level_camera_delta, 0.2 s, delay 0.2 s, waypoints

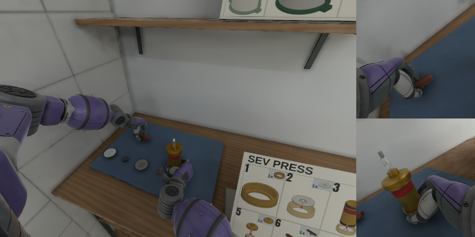R -12 546 400, -39 56 73, 88 0 48, 39, tips 15 11 124, 15 84 125, 7 45 62, -10 43 55. L -194 530 566, 0 100 0, -39 0 -92, 23, tips 15 -27 124, 23 -66 126, 6 -65 125, -10 -41 66. Base. Camera 573, 0 59 80, 100 0 0

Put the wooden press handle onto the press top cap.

R499500500500499500486t501526496i502474496m500499501r500500500 L500499500500500500479t501481495i499511497m500510497r500500498 B500500500
